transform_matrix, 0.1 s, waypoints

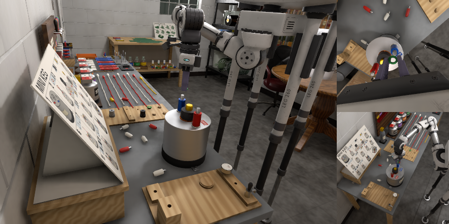R 589 -19 266, 0 0 -100, -73 -68 0, 24. Base. Camera 1103 533 518, -57 -70 -43, -80 60 7
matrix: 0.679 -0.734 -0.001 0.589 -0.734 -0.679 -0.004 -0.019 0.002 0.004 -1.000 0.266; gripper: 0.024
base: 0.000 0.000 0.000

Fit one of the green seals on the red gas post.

matrix: 0.686 -0.728 -0.001 0.602 -0.728 -0.686 0.004 0.035 -0.004 -0.002 -1.000 0.267; gripper: 0.015
